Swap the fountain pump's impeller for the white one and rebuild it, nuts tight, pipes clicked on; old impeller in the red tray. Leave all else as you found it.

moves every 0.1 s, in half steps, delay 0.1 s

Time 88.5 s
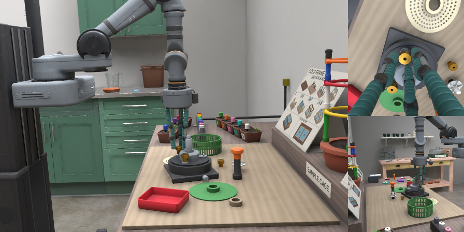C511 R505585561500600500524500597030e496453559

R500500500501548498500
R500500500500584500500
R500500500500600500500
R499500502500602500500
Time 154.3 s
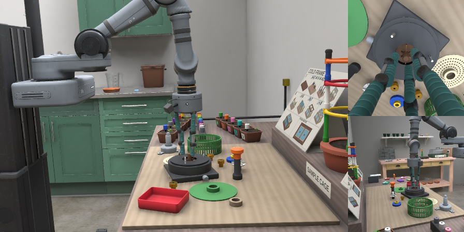C511 R513588552501600500400501504028e499456551

R500516500
R500506500
hold
hold
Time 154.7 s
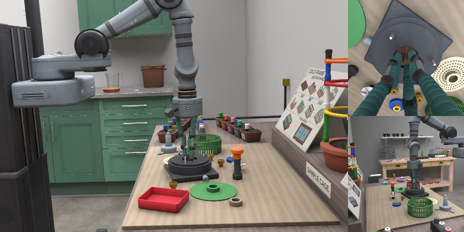C511 R513591552500600500400500504013e501460552

R500500500
hold
hold
hold
R500492500
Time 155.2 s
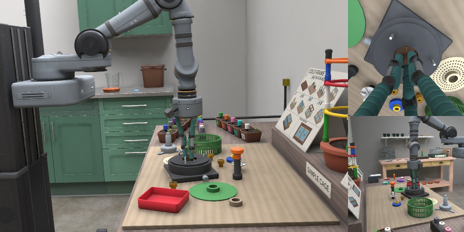C511 R513591552501600500400501504012e501460552

R500482500
R500472500
R500464500
R497456501
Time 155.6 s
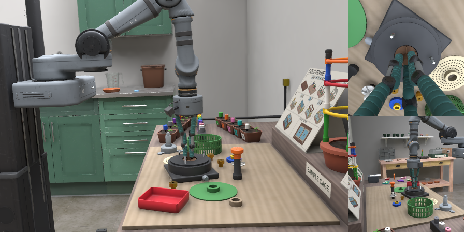C511 R513589552500600500400500504012e500458552

R498434499
R499424497
R494434494
R490466475
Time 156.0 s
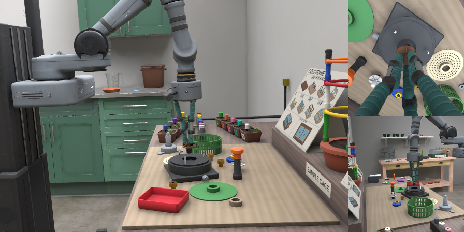C511 R513576551501600500400501504012e493448551

R485482454
R477488428
R469494408
R466504399
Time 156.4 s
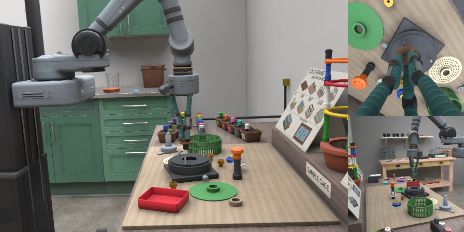C511 R509571540501600500400501504012e487443543

R468512399
R469518402
R467520401
R467524401
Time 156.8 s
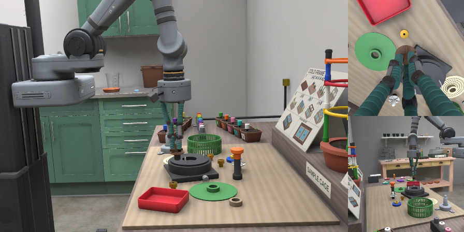C511 R502574518500600500400500504012e484444526

R469528402
R472532407
R473536414
R479534435
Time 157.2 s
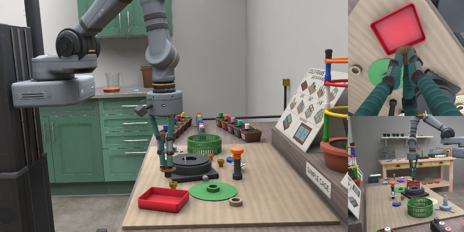C511 R495581497500600500400500504012e480450508

R485528459
R494516481
hold
hold
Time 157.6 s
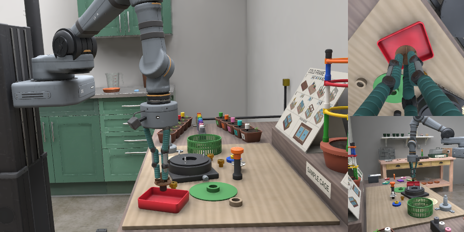C511 R493586489500600500400500504012e479455498

hold
R499514502
R501530503
R501540503
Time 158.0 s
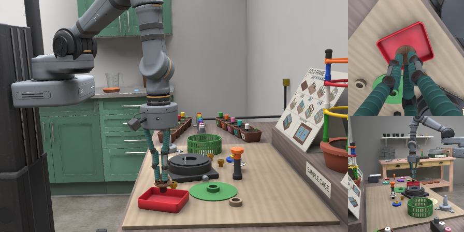C511 R493588489500600500400500504012e480456498

R502540501
R500530500
R500518500
R500508500500500500500
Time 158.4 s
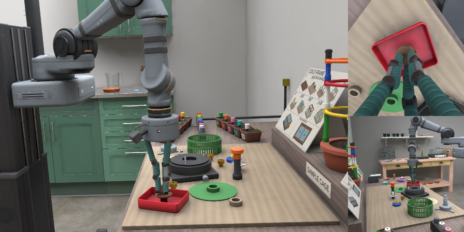C511 R493595490500600500400500504012e484463496

hold
hold
R500502500
R500502500500500500514
hold
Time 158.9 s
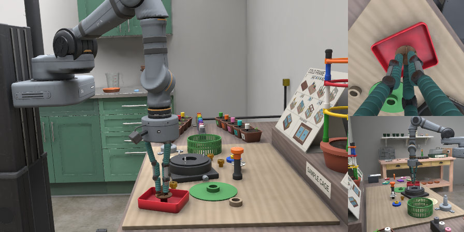C511 R493595490500600500400500504012e484464496

hold
hold
R500494500
R500476500
